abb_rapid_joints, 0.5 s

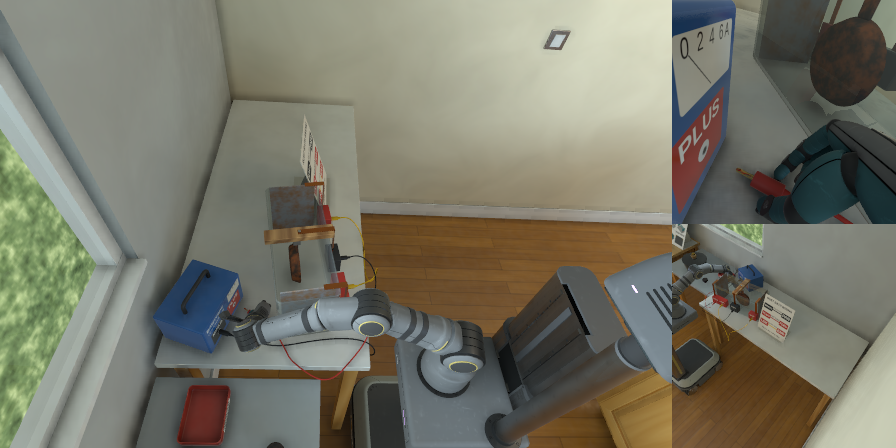R joints 8 58 10 63 124 -72 -22, 601 -168 832, 39 -26 -88, -59 -81 -2, 11, tips 13 23 105, 13 55 105, 6 36 62. Torso joints 491. Base. Camera 432 383 1906, -6 -65 -76, -100 2 7
MoveAbsJ [8.5,58.1,9.6,62.9,124.0,-72.0,-22.3], vmax, fine, tool0;
g_MoveTo 10.6;
Set_thumb [12.7,22.6,104.7];
Set_index [12.9,55.4,105.1];
Set_middle [5.5,36.2,62.1];
Set_torso [490.8];
Set_base [0.0,0.0,0.0];

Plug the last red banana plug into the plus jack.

MoveAbsJ [8.5,58.5,9.7,62.6,124.1,-71.7,-22.5], vmax, fine, tool0;
g_MoveTo 0.0;
Set_thumb [13.0,32.2,104.8];
Set_index [13.5,48.8,105.5];
Set_middle [5.5,36.4,62.2];
Set_base [0.2,0.0,0.0];
